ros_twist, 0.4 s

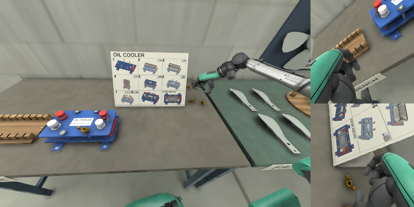R 535 -407 947, 0 1 -100, 74 68 1, 21, tips 17 22 106, 17 72 108, 7 44 74, -10 41 66, -21 39 59. L 300 463 979, 0 0 -100, -99 17 0, 27, tips 16 -18 107, 16 -76 108, 7 -43 74, -10 -40 66, -22 -39 60. Base. Head -15 36. Camera 140 -23 1296, 70 -21 -68, -26 -97 3

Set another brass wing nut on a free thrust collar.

right_twist: {linear: {x: 0.048, y: 0.034, z: -0.128}, angular: {x: -0.01, y: -0.01, z: 0.08}}
right_gripper: {position: 0.022}
right_thumb: {thumb_x: 0.000, thumb_y: 0.000, thumb_z: 0.000}
right_index: {index_x: 0.000, index_y: 0.000, index_z: 0.000}
right_middle: {middle_x: 0.000, middle_y: 0.000, middle_z: 0.000}
right_ring: {ring_x: 0.000, ring_y: 0.000, ring_z: 0.000}
right_little: {little_x: 0.000, little_y: 0.000, little_z: 0.000}
left_twist: {linear: {x: 0.000, y: 0.000, z: 0.000}, angular: {x: 0.00, y: 0.00, z: 0.00}}
left_gripper: {position: 0.028}
left_thumb: {thumb_x: 0.000, thumb_y: 0.000, thumb_z: 0.000}
left_index: {index_x: 0.000, index_y: 0.000, index_z: 0.000}
left_middle: {middle_x: 0.000, middle_y: 0.000, middle_z: 0.000}
left_ring: {ring_x: 0.000, ring_y: 0.000, ring_z: 0.000}
left_little: {little_x: 0.000, little_y: 0.000, little_z: 0.000}
cmd_vel: {linear: {x: 0.000, y: 0.000}, angular: {z: 0.000}}
head: {pan: 0.00, tilt: 0.00}
